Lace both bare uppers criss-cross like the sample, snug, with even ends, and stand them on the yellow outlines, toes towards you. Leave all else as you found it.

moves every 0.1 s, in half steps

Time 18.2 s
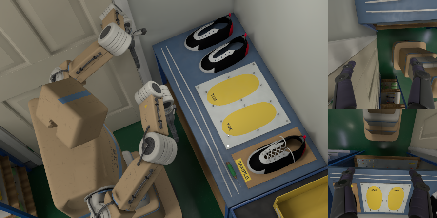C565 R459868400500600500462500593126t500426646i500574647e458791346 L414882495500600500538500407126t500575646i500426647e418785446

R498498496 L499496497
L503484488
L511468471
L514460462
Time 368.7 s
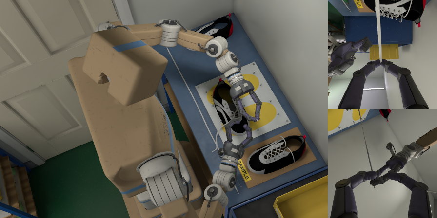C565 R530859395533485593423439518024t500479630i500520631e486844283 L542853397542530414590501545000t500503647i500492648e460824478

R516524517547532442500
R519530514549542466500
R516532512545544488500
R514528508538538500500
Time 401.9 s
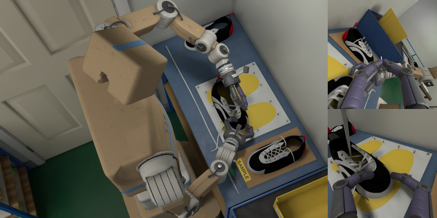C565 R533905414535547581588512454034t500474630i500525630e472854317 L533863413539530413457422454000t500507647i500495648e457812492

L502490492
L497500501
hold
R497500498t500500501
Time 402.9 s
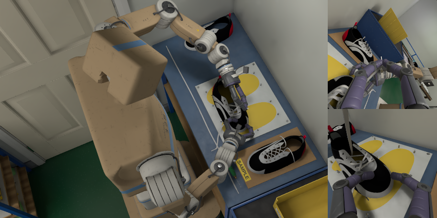C565 R533905414535547581588512454034t500474630i500525630e472854317 L533864414539530413457422454000t500507647i500495648e457813492

hold
hold
R495488490 L482494529501504498500
R490476482 L468490560503506499500
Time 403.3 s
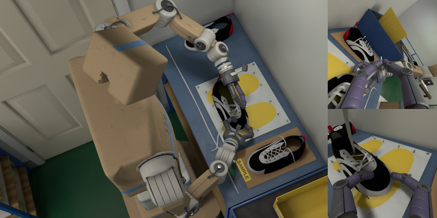C565 R532904413535547581588512454034t500474631i500525630e471854317 L531864418538530413456423454000t500507647i500495648e456812493

R491476488 L462488585502506504500
L466490587502504508500
Rt500501499e494500510 L479494557
Re486500519 L491496518
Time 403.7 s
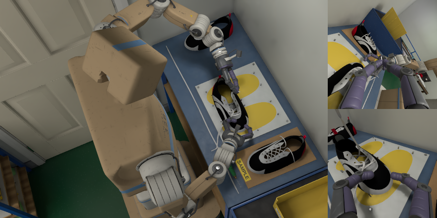C565 R531902412535547581588512454034t500474630i500525630e469854315 L525863432535532412458422454000t500507647i500495648e450807501

R496494495495498501500t500505499i500495500e481500519 L497496505501500503500
R473480486473492509500t500502499i500497499e485500509 L493496531504496509500
R451464477448486520500t500504500i500496500e498500511 L488496558504494516500
R438466471433482522500t500499500i500498499e509498536 L489496549502496513500
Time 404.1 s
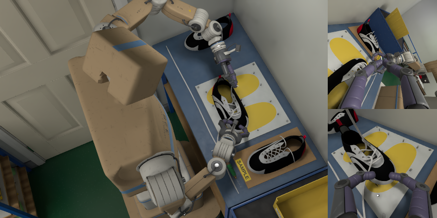C565 R524898409525568569590510458027t500478629i500521630e466854318 L524862440535536414465420452000t500507647i500495648e448804503

R437482469426480521500t500502499i500495498 L495498520
R435506468423480519500t500499500i500499500 L499498502
R435522468422480516500t500502500i500497500 L499498497502500501500
R450524474438486509500t500500501i500500501
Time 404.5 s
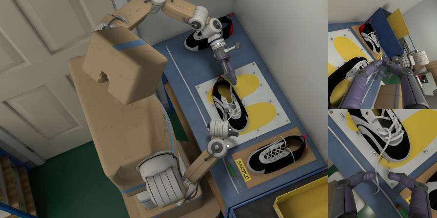C565 R511901402508595529594502467024t500478629i500518629e470853330 L524863442535537414466419451000t500507647i500495648e448803504

R468516483459490505500t500503499i500497499 L498496496
R484508488479496504500t500501501i500502501
hold
hold
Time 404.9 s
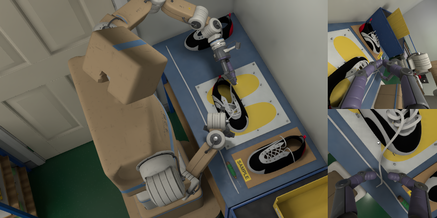C565 R508903400505599516595500470024t500480630i500520630e472852334 L524862441535537414466420451000t500507647i500495648e448803504

hold
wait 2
L500498496
hold
hold
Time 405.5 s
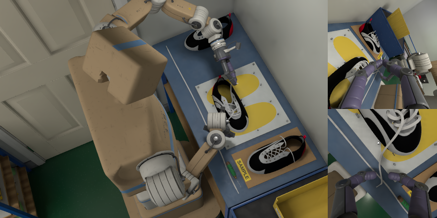C565 R508903400505599516595500470024t500480630i500520630e472852334 L524863441535537414466419451000t500507647i500495648e448803504

hold
R491522495500482500500t500501499i500498499
R485546493500466500500t500504498i500495498
R486552492502470501500t500501500i500499500
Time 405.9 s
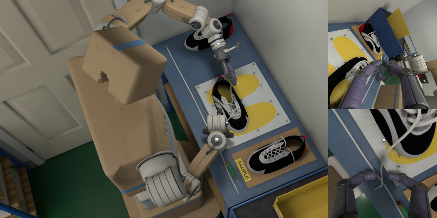C565 R507909400503599517599500484019t500482629i500517629e474852333 L524863441535537414466419451000t500507647i500495648e448803504

R491542492503484499500t500502499i500497499
R496528495t500501501i500499501
R499518497500498500500t500501500i500498500
Rt500499501i500501501
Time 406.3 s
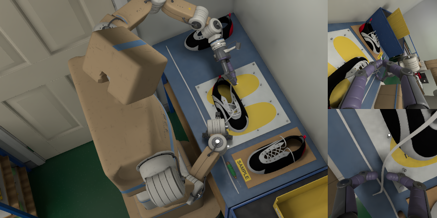C565 R506915400502598517599500488016t500483630i500516629e476852330 L524863441535537414466420451000t500507647i500495648e448803504

Rt500501499i500498500
Rt500503498i500495499
Rt500505498i500493498
Rt500499501i500503502 L498496496
R499500497t500498502i500505503
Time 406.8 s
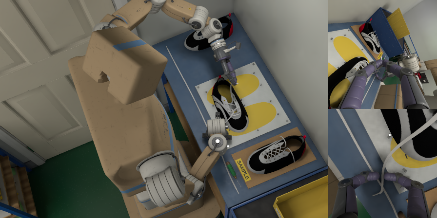C565 R506915400502598517599500488009t500486628i500511628e477852330 L524863441535537414466419451000t500507647i500495648e448803504

hold
R499502497i500505503
Ri500506503
Ri500506504
Rt500506500i500500503
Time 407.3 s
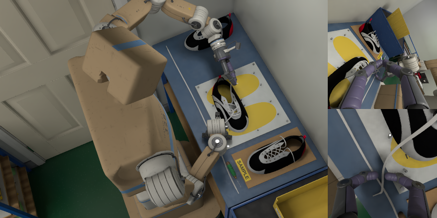C565 R506915400502598517599500488013t500483630i500513628e477852330 L524862441535537414466420451000t500507647i500495648e448803504

Ri500499503
R499500497i500498503
Rt500504500i500498502
Rt500503500i500497502
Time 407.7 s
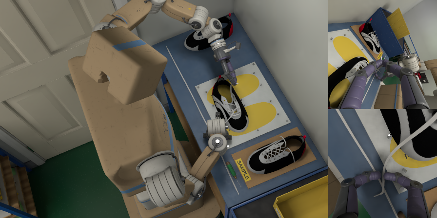C565 R506915400502598517599500488004t500489630i500510629e477852330 L524862441535537414466419451000t500507647i500495648e448803504

Rt500504500i500497502
Rt500504500i500497502
Rt500504500i500497501
Rt500504500i500496501
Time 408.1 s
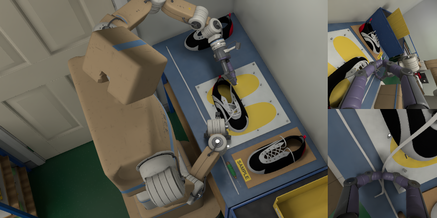C565 R506915400502598517599500488000t500494631i500506630e477852330 L524862441535537414466420451000t500507647i500495648e448803504

Rt500505499
Rt500505499i500496501
Rt500506498i500495500
Rt500505498
R499502497t500503498i500499500
R499500497t500504496i500496497
Rt500506495i500493496
Rt500508495i500491495
Rt500507495
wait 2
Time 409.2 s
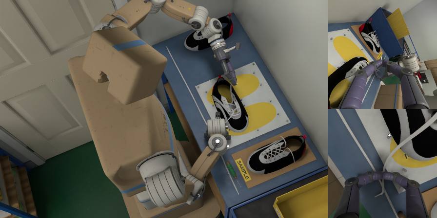C565 R506915400502598517599500488000t500495631i500506630e477852330 L524862441535537414466419451000t500507647i500495648e448803504

R498478496
R498458496503504499500
R507444507514518492500
R518440520528534484500
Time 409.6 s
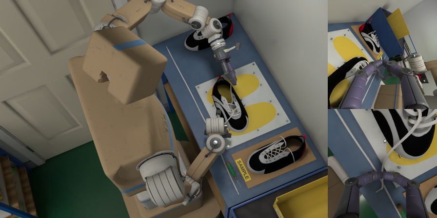C565 R507906401508597523598497480000t500495631i500507631e473853330 L524862441535537414466419451000t500507647i500495648e448803504

R529438529545544480500
R533438534557548483500t500505496
R536440534566546491500e564490410
R540442531573538500500e534490425
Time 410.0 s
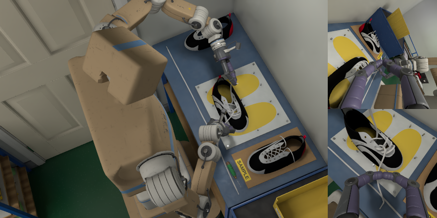C565 R515894409529580553586503449000t500495631i500506630e482852314 L524862441535537414466419451000t500507647i500495648e448803504

R547444531580530507500t500504497i500493497e500496439
R549446530583522511500t500502498i500497499e483500455
R558446531588518514500
R559448529585516514500t500502498i500497498
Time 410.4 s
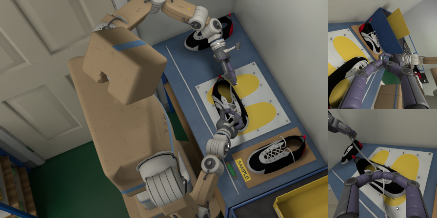C565 R526882417535542584575541448000t500494631i500507631e481852304 L524862441535537414466420451000t500507647i500495648e448803504

R546460521566512510500t500502498
R528474512544508506500i500498498
R511488505522506502500t500502498
R502494501509502501500
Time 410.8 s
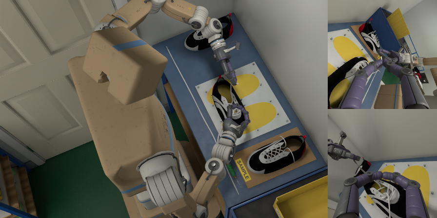C565 R532877419539519590571556458000t500494631i500507630e479853307 L524862441535537414466419451000t500507647i500495648e448803504

R499498497503500499500t500501498
hold
R499498497
hold
R498496499e484504514
